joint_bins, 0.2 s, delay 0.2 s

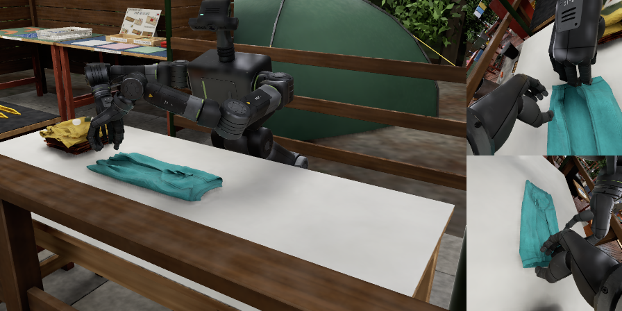R joints 103 57 -77 108 101 -65 -14, 511 -167 74, 0 0 -100, 42 91 0, 34, tips 14 22 124, 21 71 126, 4 71 126, -13 72 122, -28 73 109. L joints 98 5 -63 67 77 -75 -6, 612 -93 91, -1 1 -100, -44 90 1, 34, tips 15 -22 124, 22 -72 125, 4 -71 125, -13 -72 122, -28 -74 109. Torso joints 129. Base. Camera 1557 983 600, -78 -51 -36, -55 84 1

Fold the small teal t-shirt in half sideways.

125 127 127 128 126 130 127 91 128 128 128 128 128 128 128 128 128 128 128 128 128 128 128 127 121 127 119 127 130 121 90 128 128 128 128 128 128 128 128 128 128 128 128 128 128 128 128 128 128 128
